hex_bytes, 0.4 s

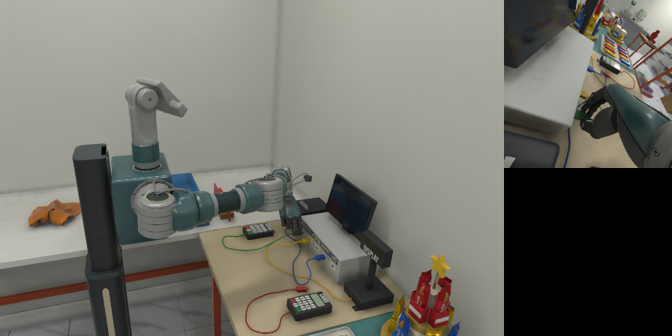R 181 764 1248, 12 99 1, 18 -1 -98, 10, tips 14 33 124, 24 60 125, 7 57 125, -10 43 56, -22 42 51. Base. Camera 825, 1 38 93, 100 -2 0

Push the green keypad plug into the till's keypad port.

8327E9803800800800FFF80B84E7D97FC7CE7EE7FE7D97E68008008008008008007FC7FF800
